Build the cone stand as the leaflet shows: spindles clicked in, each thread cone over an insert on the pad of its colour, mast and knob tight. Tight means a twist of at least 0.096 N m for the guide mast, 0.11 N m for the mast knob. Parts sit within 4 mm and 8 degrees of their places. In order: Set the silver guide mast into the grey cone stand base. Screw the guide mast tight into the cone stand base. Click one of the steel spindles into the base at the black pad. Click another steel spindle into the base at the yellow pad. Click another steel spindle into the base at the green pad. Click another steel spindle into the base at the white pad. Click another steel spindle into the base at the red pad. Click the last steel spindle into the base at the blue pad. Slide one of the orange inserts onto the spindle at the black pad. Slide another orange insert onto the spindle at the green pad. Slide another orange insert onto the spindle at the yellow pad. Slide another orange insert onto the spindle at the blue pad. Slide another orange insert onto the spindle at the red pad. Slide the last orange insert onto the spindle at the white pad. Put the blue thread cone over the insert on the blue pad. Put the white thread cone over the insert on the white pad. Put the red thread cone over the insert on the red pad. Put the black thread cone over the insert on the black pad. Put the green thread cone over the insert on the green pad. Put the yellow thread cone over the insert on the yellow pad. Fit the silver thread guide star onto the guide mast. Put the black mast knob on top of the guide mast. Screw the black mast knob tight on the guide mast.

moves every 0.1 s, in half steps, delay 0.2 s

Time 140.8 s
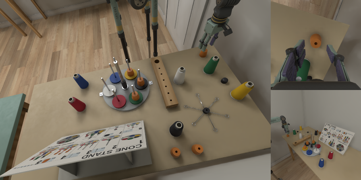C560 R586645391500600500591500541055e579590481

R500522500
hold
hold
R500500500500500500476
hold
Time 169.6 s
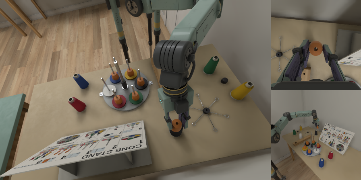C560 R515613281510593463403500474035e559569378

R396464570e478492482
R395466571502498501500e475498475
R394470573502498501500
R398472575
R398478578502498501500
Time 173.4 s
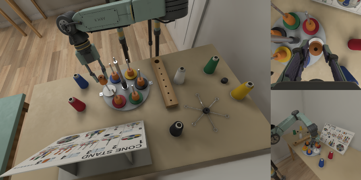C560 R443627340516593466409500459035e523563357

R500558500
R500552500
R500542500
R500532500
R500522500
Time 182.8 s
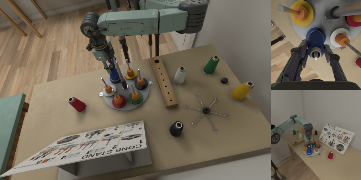C560 R452633361500600500465500406040e542577362

hold
hold
hold
hold
hold
hold
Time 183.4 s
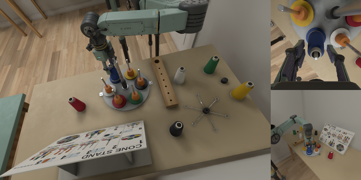C560 R452633361500600500465500406056e542577362

hold
R500488500
R500474500
R500460500
R504450500
R521436502
R546428506
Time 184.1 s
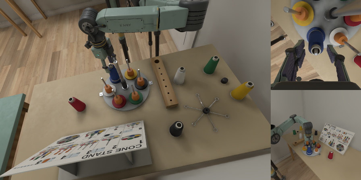C560 R452627361499600500465500406056e542574363

R581434509
R610454510501500498503e593486585
R623476506e602494603
R631490501501500498504e601494623
R630506489e588502625
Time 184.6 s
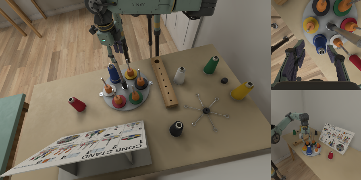C560 R471612362500600500465500406056e561570380

R632516481503500499506e574504627
R627522474e555512610
R627526469501500498508e542512601
R625526468e531506593
R625526468e521496585
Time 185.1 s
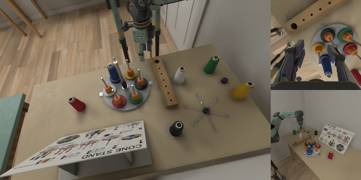C560 R504614358499600501465500406063e578572410

R622524469e515504566
R618524469
R594520475
R566514482
R534508491
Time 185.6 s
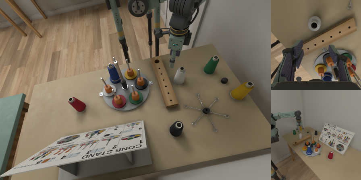C560 R536620350499600501465501406064e583576426

hold
R501500498
hold
R500504500
R498524499
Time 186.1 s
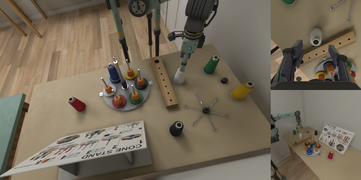C560 R542622349500600501465501406064e583576427

R498546499
R498560499
R500562500
R499554502
R500542500
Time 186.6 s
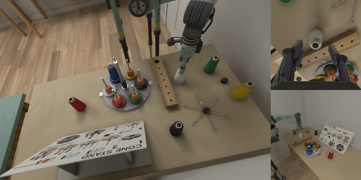C560 R542631348500600501465501406064e584582427

R500524500
hold
hold
R500498500500500500460
R500500500500500500460
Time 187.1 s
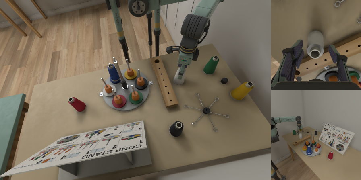C560 R542639348500600501465501406064e585585427

R500500500500500500460
R500500500500500500460
R500500500500500500460
R500500500500500500460
hold
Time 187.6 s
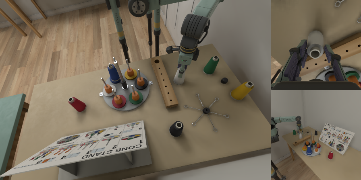C560 R542639348500600501465501406040e585585427

hold
hold
hold
R500488500
R500476500
R500462500
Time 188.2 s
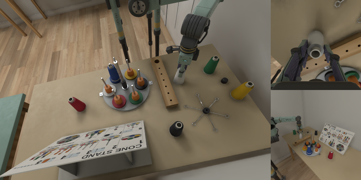C560 R542639348500600501465501406039e584584427

R496452498
R482432495
R461416489
R436414480500498500500
R417424473
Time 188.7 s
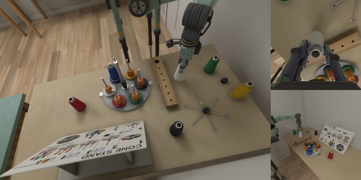C560 R539625348500600500465500406039e583576424

R404432468
R399440465
R395444463
R395446463
R394448461
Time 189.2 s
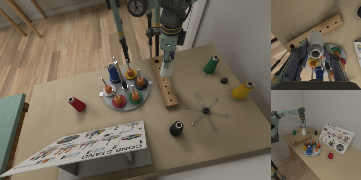C560 R516606340500600501466501406039e573562404

R396452461
R394454465e431478421
R391456468e425488418
R385460474
R383466486
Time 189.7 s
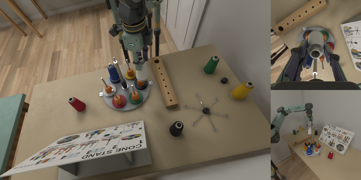C560 R488593330500600501466501406039e554554382

R384476507497500501500e423500440
R384488523e429506447
R390508537e435502459
R400526549e444518460
R430544543e465532464
